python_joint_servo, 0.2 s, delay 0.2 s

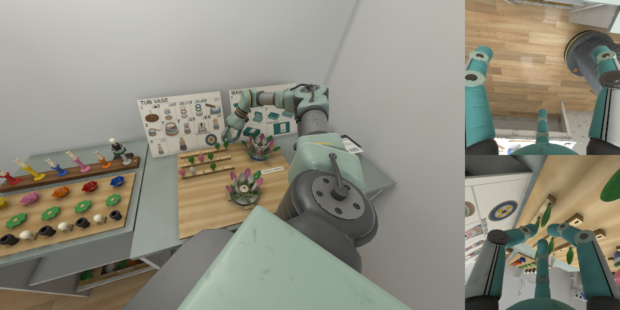R joints 93 74 -113 68 -74 68 -2, 506 -542 100, 30 34 -89, -81 58 -5, 18, tips 0 -17 147, 15 8 146, -15 9 147. L joints 115 44 -100 74 -120 127 -104, 554 333 341, 0 0 -100, 0 -100 0, 142, tips 0 82 147, 71 -41 147, -71 -41 147. Torso joints 376. Base. Head -51 45. Camera 77 -65 613, 45 -55 -70, -77 -63 0
right.servo_j([1.621, 1.284, -1.964, 1.190, -1.300, 1.195, -0.031])
right.gripper.move(0.018)
right.move_thumb(0.000, -0.017, 0.147)
right.move_index(0.015, 0.008, 0.146)
right.move_middle(-0.015, 0.009, 0.147)
left.servo_j([2.001, 0.761, -1.742, 1.295, -2.096, 2.220, -1.824])
left.gripper.move(0.142)
left.move_thumb(0.000, 0.082, 0.147)
left.move_index(0.071, -0.041, 0.147)
left.move_middle(-0.071, -0.041, 0.147)
torso.move(0.376)
base.move(0.000, 0.000, 0.000)
head.move(-0.887, 0.777)

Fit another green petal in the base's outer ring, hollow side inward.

right.servo_j([1.537, 1.274, -1.948, 1.173, -1.240, 1.107, -0.056])
right.gripper.move(0.014)
right.move_thumb(0.000, -0.012, 0.147)
right.move_index(0.012, 0.007, 0.146)
right.move_middle(-0.011, 0.007, 0.147)
